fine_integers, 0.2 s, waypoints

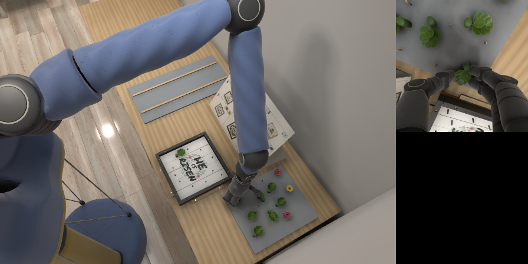R 5 -794 32, -2 3 -100, -68 73 4, 26, tips 0 -24 176, 15 23 178, -15 25 178. Base. Camera -342 -615 1187, 50 -3 -87, -9 -100 -2
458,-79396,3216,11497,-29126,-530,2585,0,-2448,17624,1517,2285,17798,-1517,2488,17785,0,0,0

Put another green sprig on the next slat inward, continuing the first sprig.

451,-79391,3219,11496,-29123,-527,1097,0,-2017,17480,1517,1888,17705,-1517,2044,17667,-1,-6,-2
